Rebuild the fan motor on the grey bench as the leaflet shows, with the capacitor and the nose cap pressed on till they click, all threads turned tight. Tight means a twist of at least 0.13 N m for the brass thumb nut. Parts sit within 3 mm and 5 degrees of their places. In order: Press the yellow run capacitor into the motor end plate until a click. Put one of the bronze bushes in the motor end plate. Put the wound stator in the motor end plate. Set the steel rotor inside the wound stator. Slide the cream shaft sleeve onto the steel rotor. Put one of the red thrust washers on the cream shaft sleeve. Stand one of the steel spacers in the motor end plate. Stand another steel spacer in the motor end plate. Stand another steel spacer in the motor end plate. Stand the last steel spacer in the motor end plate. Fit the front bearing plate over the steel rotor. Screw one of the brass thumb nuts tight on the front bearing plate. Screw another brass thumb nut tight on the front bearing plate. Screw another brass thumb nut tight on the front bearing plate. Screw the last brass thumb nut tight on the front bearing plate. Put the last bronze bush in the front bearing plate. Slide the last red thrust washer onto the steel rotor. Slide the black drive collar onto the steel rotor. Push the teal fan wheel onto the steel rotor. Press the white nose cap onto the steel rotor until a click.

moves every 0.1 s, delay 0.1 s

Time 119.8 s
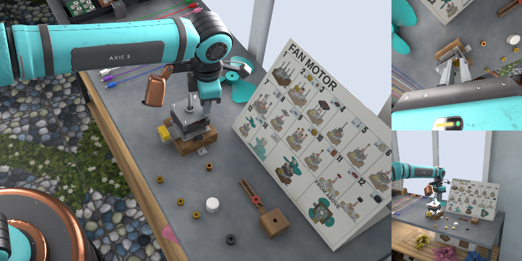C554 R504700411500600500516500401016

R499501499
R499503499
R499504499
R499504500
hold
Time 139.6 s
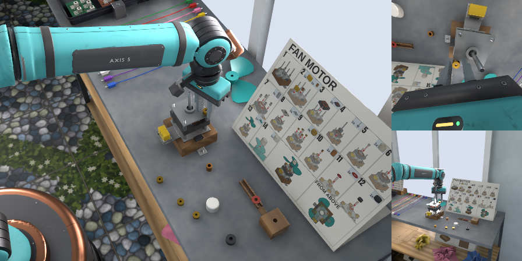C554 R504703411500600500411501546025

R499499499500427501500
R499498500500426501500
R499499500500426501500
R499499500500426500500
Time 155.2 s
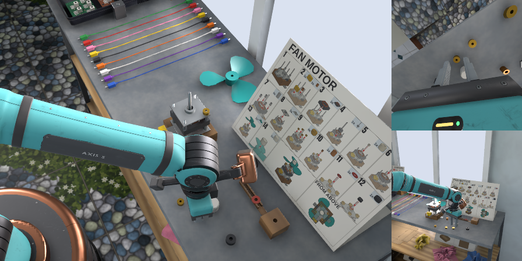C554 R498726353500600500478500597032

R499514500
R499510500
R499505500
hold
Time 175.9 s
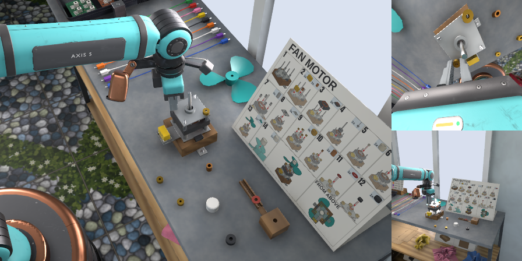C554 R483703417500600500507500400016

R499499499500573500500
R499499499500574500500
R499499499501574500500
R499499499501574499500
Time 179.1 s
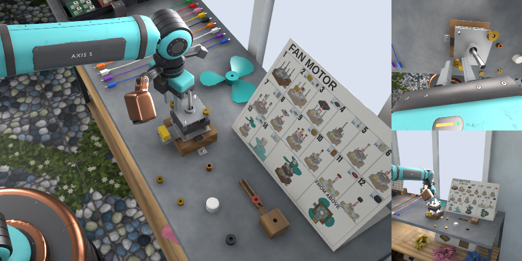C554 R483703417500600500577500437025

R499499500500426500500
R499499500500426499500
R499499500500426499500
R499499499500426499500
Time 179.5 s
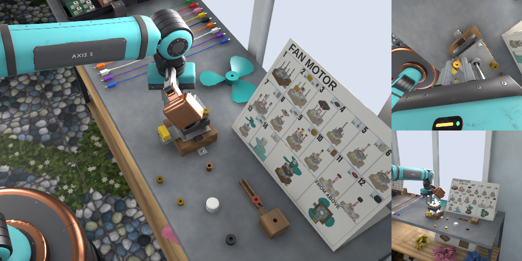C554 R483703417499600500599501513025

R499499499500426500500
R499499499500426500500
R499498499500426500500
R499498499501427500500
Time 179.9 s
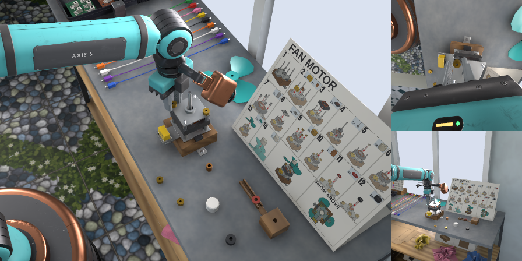C554 R483703417500600499556501583025

R500498499501427500500
R500499499501427500500
R500499499501426500500
R499499500500426500500
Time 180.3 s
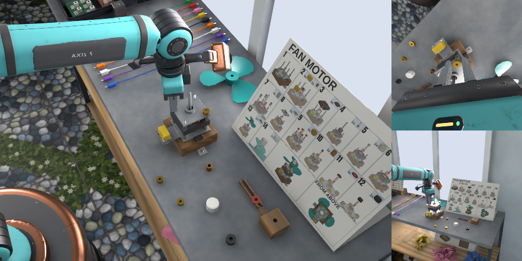C554 R483703417500600500477500597025

R499499500500426500500
R499499500500426500500
R499499499501426500500
R499499499501426501500
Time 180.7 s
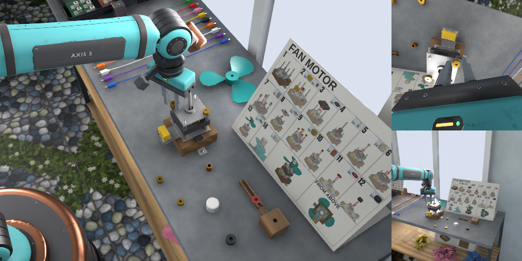C554 R483703417500600499412501548025

R499499499500426501500
R500499499500426500500
R500499499500427500500
R499498499500427500500
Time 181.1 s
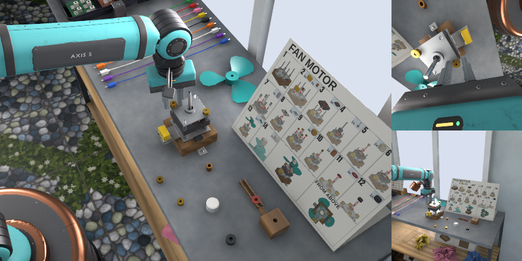C554 R483703417500600500406500467025

R499498500500427500500
R499498500499426500500
R499499500499426500500
R499499499499430500500
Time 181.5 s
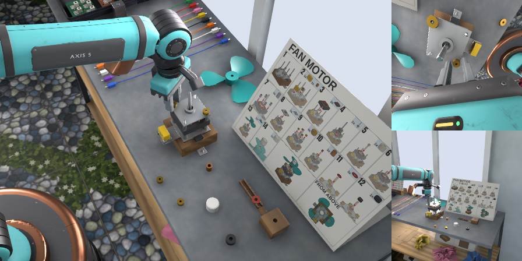C554 R483703417501600501461501408025

R499499499500449500500
hold
hold
R500499500499498500475
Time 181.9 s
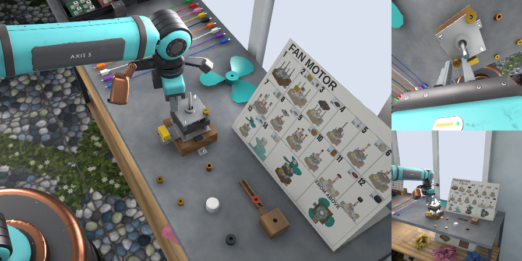C554 R483703417500600501524500403025

hold
hold
hold
hold
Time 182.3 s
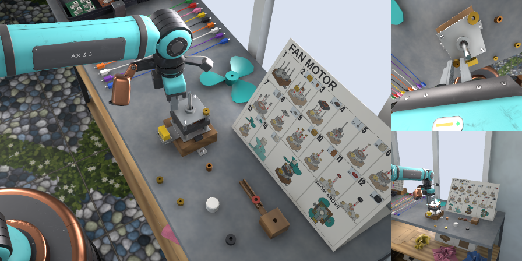C554 R483703417500600500526500403016

hold
R499499499500524500500
R499499499500547500500
R499499499500566500500
R499499499500572500500
R499499499501573500500
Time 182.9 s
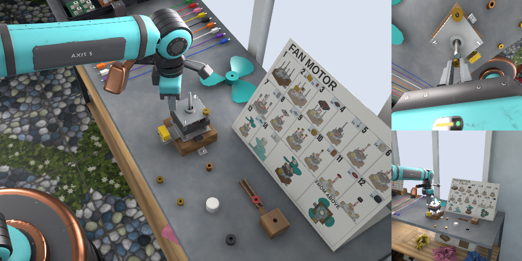C554 R483703417500600499487499401016

R499499499501574500500
R499499499501574499500
R499499499500574499500
R499499499500574499500
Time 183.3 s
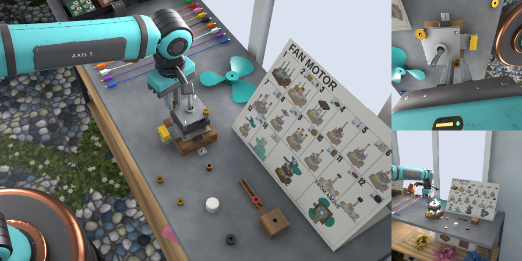C554 R483703417500600500418500443016

R499499499500574500500
R499499499500574500500
R499499499500574499500
R499499499500573499500
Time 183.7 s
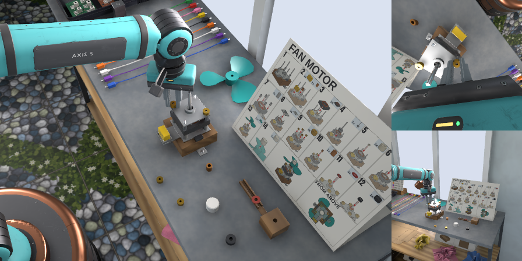C554 R483703417500600500403500523016

R499499499500573499500
R499499499500574499500
R498499499500574499500
R498499499500574500500
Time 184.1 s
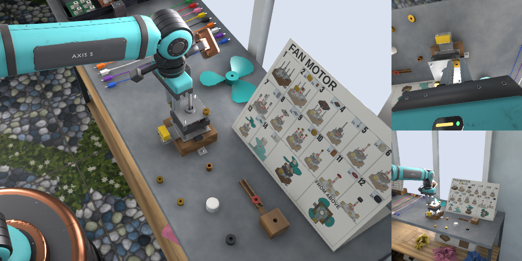C554 R483703417500600500451500587016

R498499499500574500500
R498499499500574500500
R498499499500574500500
R498499499500574500500
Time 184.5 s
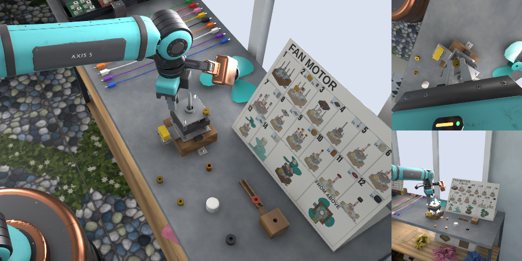C554 R483703417500600500542500591016

R498499499500574500500
R498498500500574501500
R499498500500573501500
R499498500500573501500
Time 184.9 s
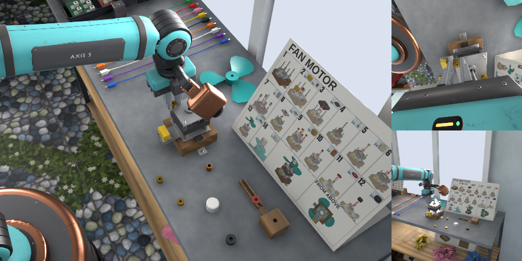C554 R483703417501600500592499539016

R499498500500573501500
R499498500500574501500
R499498500500570501510
R499498500500551500509
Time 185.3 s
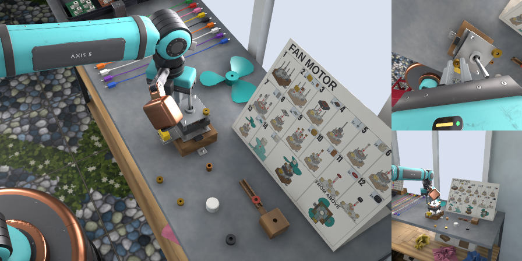C554 R483703417501600500591499458016

R499499499500528500500
R499499499
R499499499501498501500
R499499499501477501500
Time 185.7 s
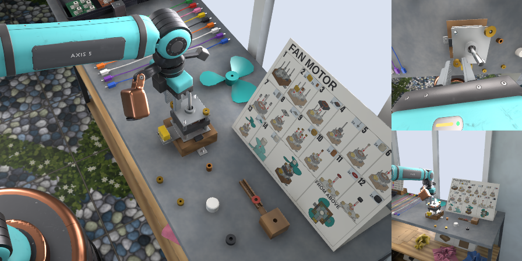C554 R483703417501600499564499423025

R499499499500454500500
R499499499500436500500
R499499500500428500500
R499499500500426500500
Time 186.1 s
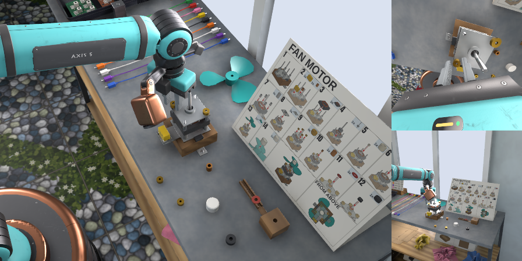C554 R483703417500600500592500462025

R499499500500426499500
R499499499500426499500
R499498499500426499500
R499499499500426500500
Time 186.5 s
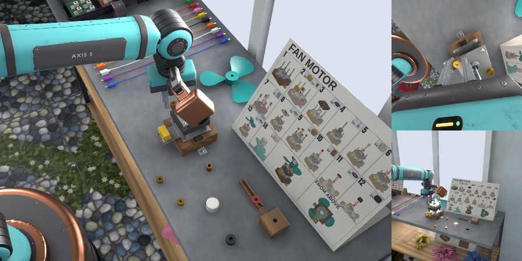C554 R483703417500600500590500543025

R499499499500426500500
R499499499500426500500
R499499499501427500500
R499498500501427500500
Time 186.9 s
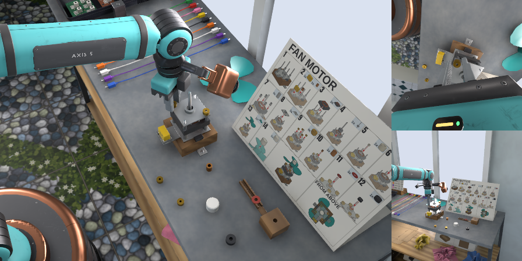C554 R483703417500600499538501593025

R500499500501427500500
R500498500501426500500
R500499499500426500500
R499499499500426500500
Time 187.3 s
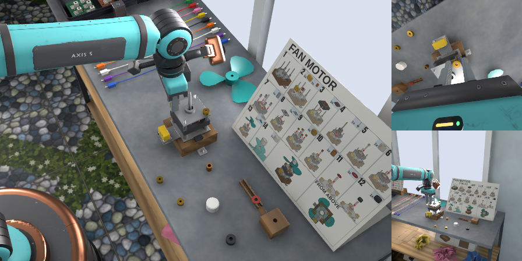C554 R483703417500600500457500590025

R499499499500426500500
R499499499501426500500
R499499499500426500500
R499499499500426501500
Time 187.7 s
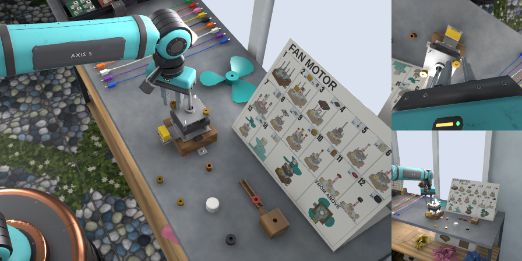C554 R483703417500600500404501529025

R499498499500426501500
R500498500500427501500
R500499500500427500500
R499499500500427500500
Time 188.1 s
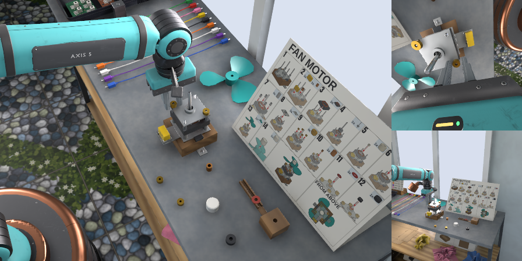C554 R483703417500600500415500448025

R499499499500426500500
R499499499499426500500
R500499499499430500500
R499499500499449500500
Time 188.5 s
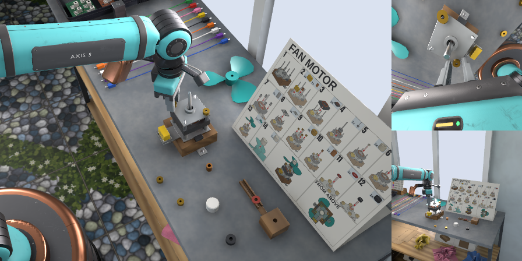C554 R483703417500600501481501402025

hold
R499499499500490500500
R499499499500498500475
hold
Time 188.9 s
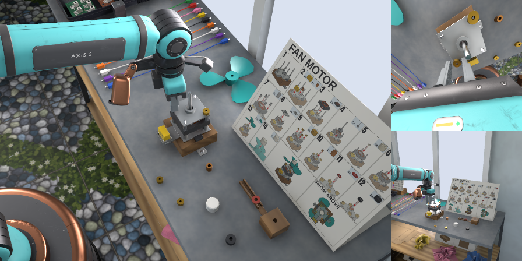C554 R483703417500600500526500403025

hold
hold
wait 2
R499498499500523500500
R499498499500547500500
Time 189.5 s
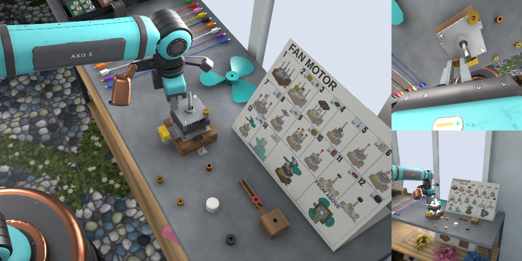C554 R483703417500600500526500403016

R499498499500566500500
R499498499500572500500
R499498499500573500500
R499498499500574500500
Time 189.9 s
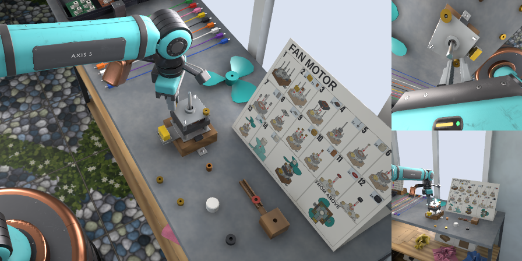C554 R483703417500600500467500406016

R499498499500574500500
R499498499500574499500
R499498499500573499500
R499498499500573499500
